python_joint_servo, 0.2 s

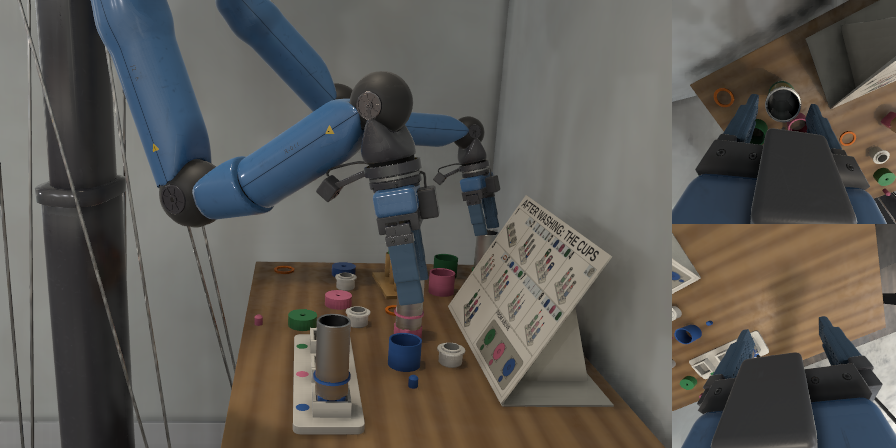R joints 17 14 110 0 -110 -17, 524 -353 292, 24 -8 -97, -1 -100 7, 94. L joints 25 37 49 13 -75 -49, 652 425 163, 27 -11 -96, -38 -92 0, 69. Torso joints 818. Base. Camera 558 -1164 586, -16 95 -27, 98 17 3
right.servo_j([0.299, 0.251, 1.918, -0.002, -1.918, -0.299])
right.gripper.move(0.094)
left.servo_j([0.429, 0.647, 0.856, 0.224, -1.301, -0.859])
left.gripper.move(0.069)
torso.move(0.818)
base.move(0.000, 0.000, 0.000)

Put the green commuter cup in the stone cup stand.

right.servo_j([0.300, 0.250, 1.920, -0.002, -1.918, -0.299])
left.servo_j([0.423, 0.687, 0.728, 0.229, -1.211, -0.873])
